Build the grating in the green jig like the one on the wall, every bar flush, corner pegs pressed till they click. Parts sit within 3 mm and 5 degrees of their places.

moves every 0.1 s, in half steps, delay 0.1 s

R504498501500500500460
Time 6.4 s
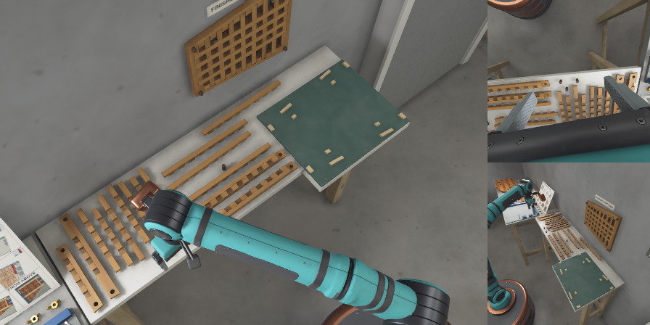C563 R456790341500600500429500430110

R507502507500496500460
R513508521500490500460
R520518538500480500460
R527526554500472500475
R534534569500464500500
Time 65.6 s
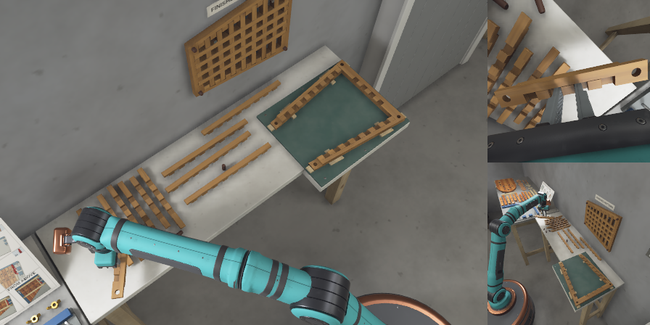C563 R408835352500600500496500400020

R601496569500550500500
R601496569500552500500
R601496571500552500500
R601496571500552500500
R601496571500550498500
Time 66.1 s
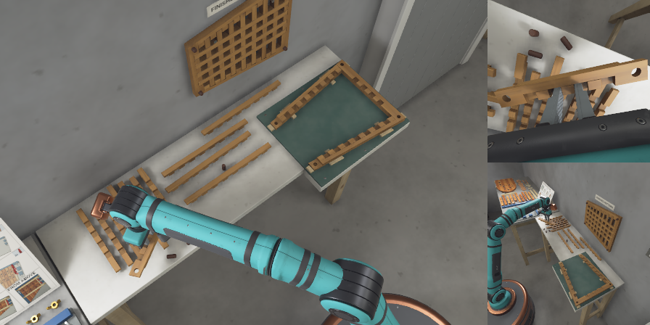C563 R428834366500600500460499408020

R601496571500550498500
R599496573502550498500
R599496573502552500500
R599496573502552500500
R599496573500552500500
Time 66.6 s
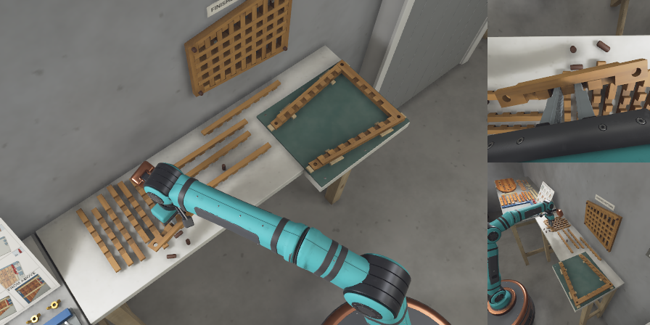C563 R448834381500600500430500428020

R599496573500550500500
R599496573500550498500
R599496573500550498500
R596496574500552498500
R596498574500552500500
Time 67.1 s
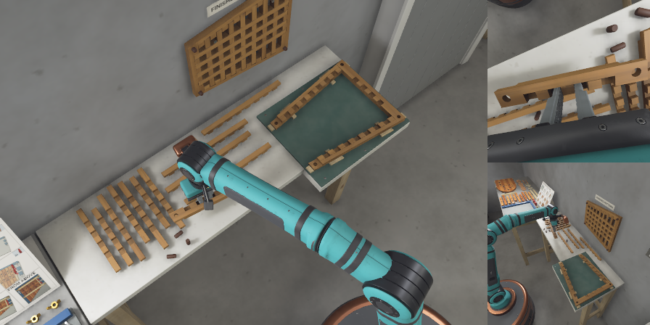C563 R468834396500600500409500458020

R596496574502552500500
R599496573502550500500
R599498573502550498500
R597498572500550498500
R597496572500552498500
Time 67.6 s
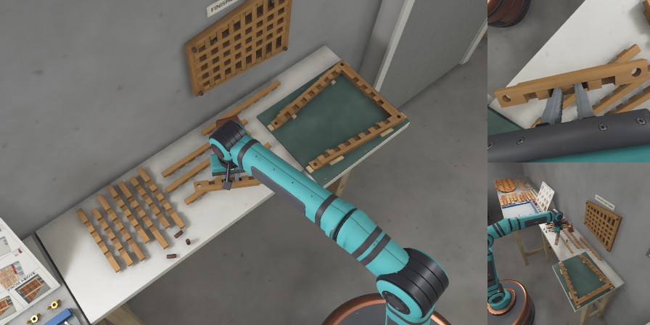C563 R487834412499600500400499493020

R597496572500552498500
R597496572500552498500
R597498572500550500500
R597498572500550500500
R597498572500550500500
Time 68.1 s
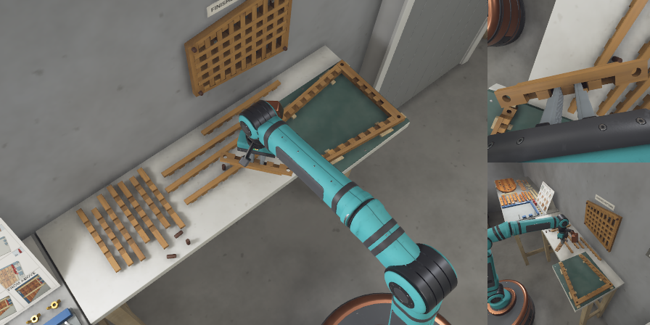C563 R506834427499600500405500530020

R597498572502552498500
R597500572502552498500
R595504570500550498500
R590510567500548498500
R577520559500544498500
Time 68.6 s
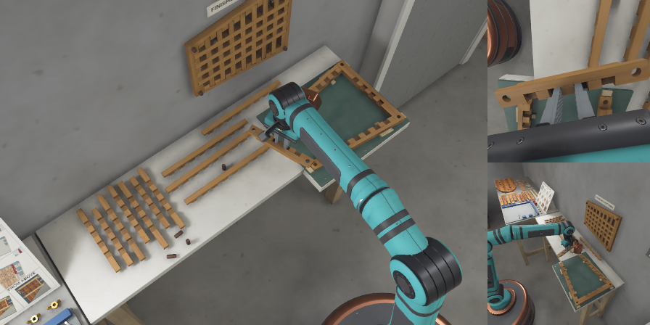C563 R525835442499600500421500562020

R563530546500538498500
R541536530500530500500
R523534516500520500500
R511524506
hold
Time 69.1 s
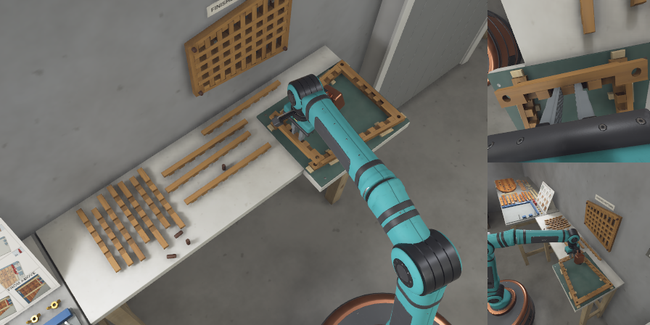C563 R536842450500600500438500578020

R500502498502502500500
hold
hold
hold
hold
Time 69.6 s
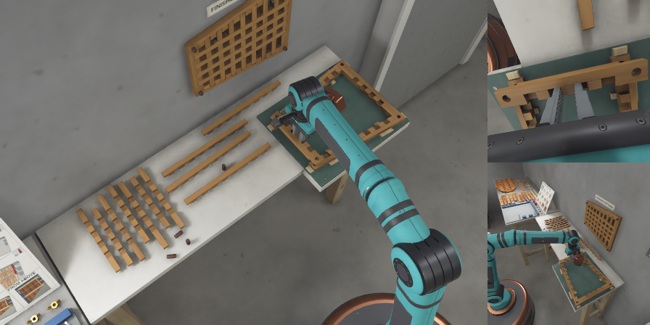C563 R536843450500600500439500579020

hold
R497498495
hold
hold
R499496496
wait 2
R501508496
R501518496
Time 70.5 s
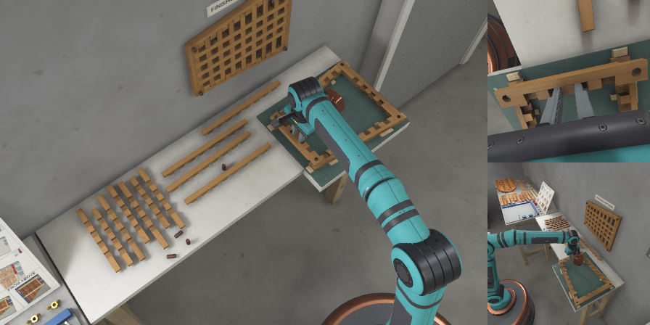C563 R535843450500600500439500579020

R499522496
R499520496
R501516496
R501512496
R500510498
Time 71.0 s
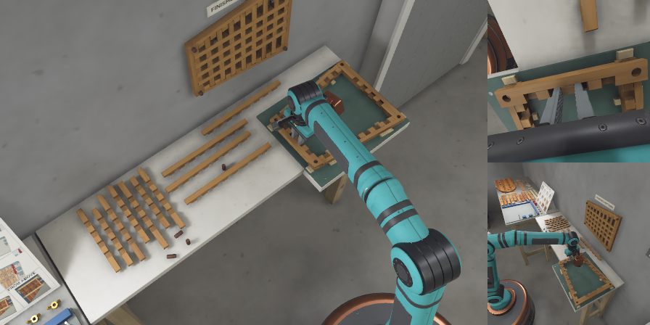C563 R535847450500600500439500579020

R500508498
R500508498
R502506498
hold
R500500498
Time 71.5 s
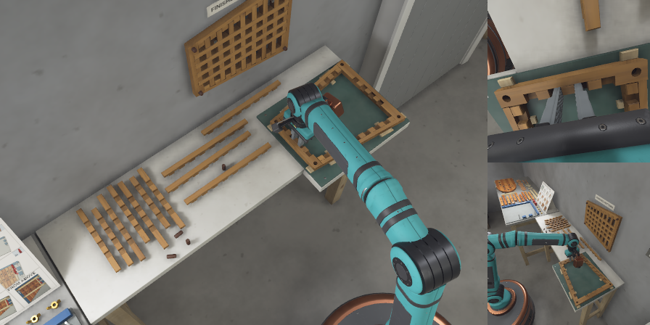C563 R536850450500600500439500579020

R500498498500498500500
hold
hold
R500498498500500500500
hold
R498498498500500500510
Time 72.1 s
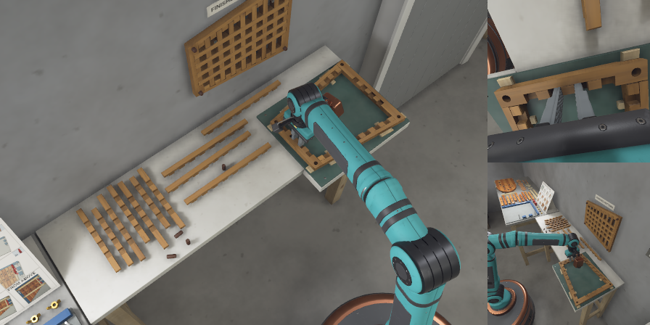C563 R536850450500600500438500579020

R498498498500500500508
hold
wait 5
R500488498
R500470498
R495448495
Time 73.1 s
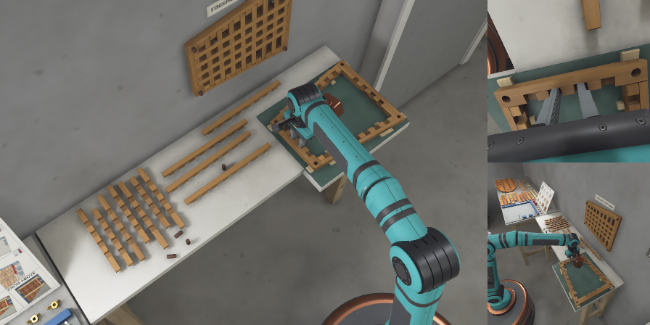C563 R536849450500600499438500579028

R486430489
R463426477500500500503
R431434463
R404452448
R385470441
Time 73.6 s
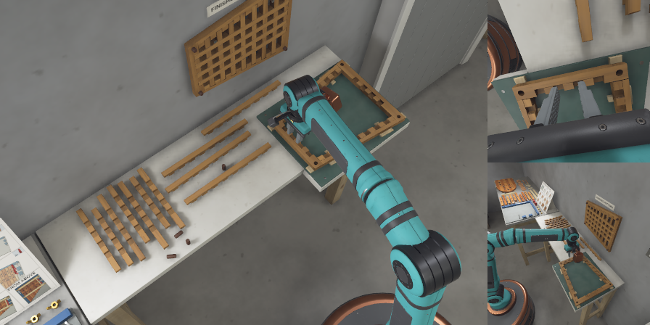C563 R529837446500600500438500579031

R378484435500500500500
R374492435
R374496435
R374498435
R374498433
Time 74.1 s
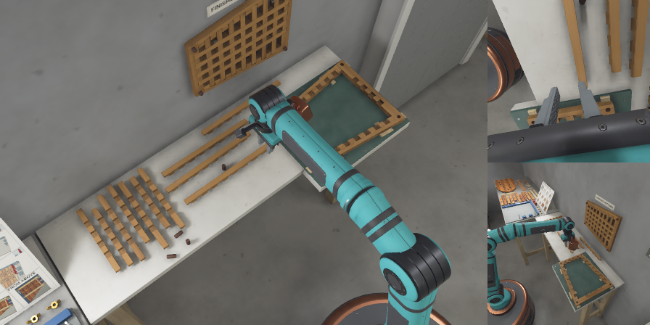C563 R504834434500600500438500579031

R374498435
R374498435
R374498435
R374498435
R374498435
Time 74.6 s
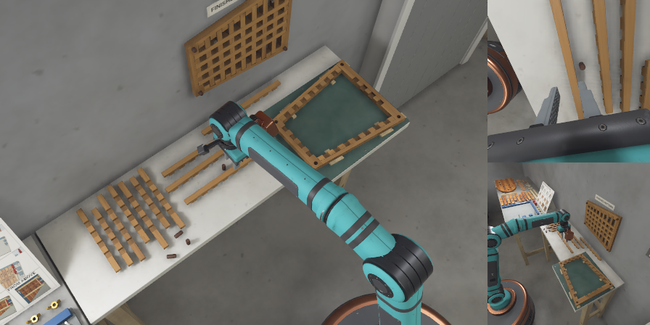C563 R478834421500600500438500579031

R374498435
R374498435
R374498435
R376498435
R376498435
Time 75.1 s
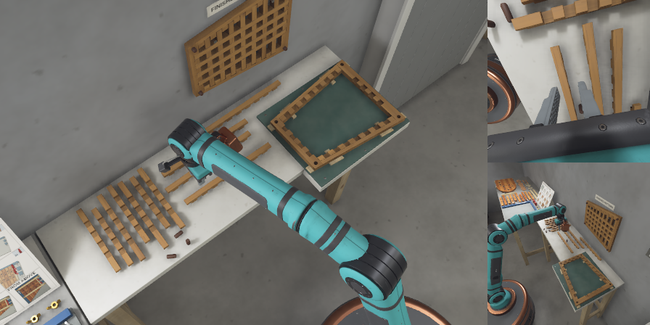C563 R452834407501600500438500579031

R376498435
R376500435
R381504438
R390508444
R405514450
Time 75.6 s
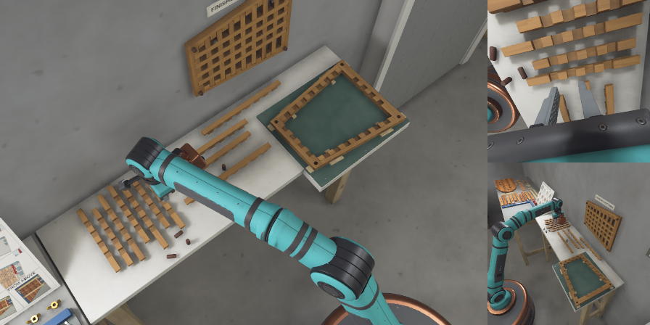C563 R427835394501600500438500579031

R428522463
R454528475
R476526486
hold
hold
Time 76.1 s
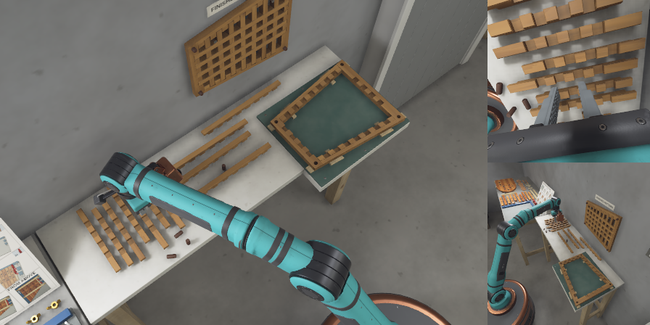C563 R414840388500600500438500579031

R502500500
hold
hold
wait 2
R506498501
hold
